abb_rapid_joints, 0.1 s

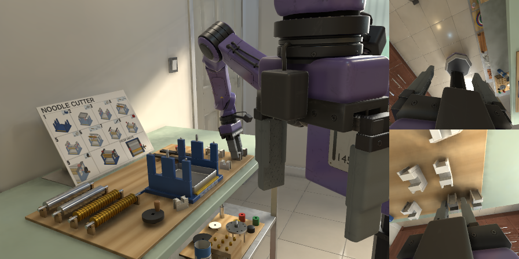R joints 147 45 -92 102 50 -60 -46, -7 -635 33, -12 21 -97, -85 -52 0, 32. L joints 151 32 51 96 -8 -107 80, 461 158 318, 0 0 -100, 0 -100 0, 94. Torso joints 743. Base. Camera 673 349 456, -44 -86 -26, -89 46 -4
T_ROB_R: MoveAbsJ [147.2,44.9,-91.5,102.4,50.1,-60.5,-45.5], vmax, fine, tool0;
T_ROB_R: g_MoveTo 32.3;
T_ROB_L: MoveAbsJ [150.8,32.4,50.9,96.4,-8.2,-107.3,79.6], vmax, fine, tool0;
T_ROB_L: g_MoveTo 94.0;
Set_torso [742.7];
Set_base [0.0,0.0,0.0];

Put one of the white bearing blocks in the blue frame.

T_ROB_R: MoveAbsJ [147.2,44.9,-91.5,102.4,49.9,-60.3,-45.9], vmax, fine, tool0;
T_ROB_R: g_MoveTo 0.3;
